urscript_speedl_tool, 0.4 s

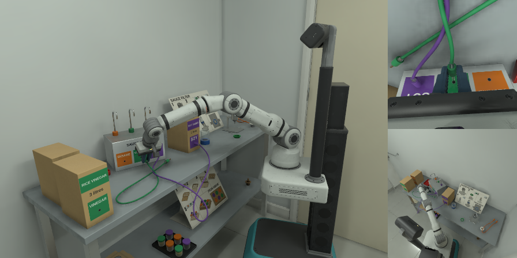R -253 498 1169, -30 85 44, -84 -1 -55, 15. Base. Camera 1370, -1 29 96, 100 4 0

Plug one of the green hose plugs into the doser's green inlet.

speedl(in_tool([-0.025, 0.002, 0.015, 0.03, 0.03, 0.01]), a=5)
rq_move(255)
set_base([0.000, 0.000, 0.000])
